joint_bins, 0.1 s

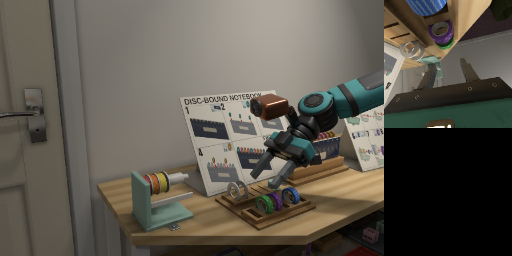R joints -40 3 114 58 39 -84, 530 547 101, 8 76 -64, -99 10 0, 57. Base. Camera 116 1070 371, 78 -58 -22, -59 -81 0

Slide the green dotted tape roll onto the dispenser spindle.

128 128 128 128 128 128 133 128 128 128
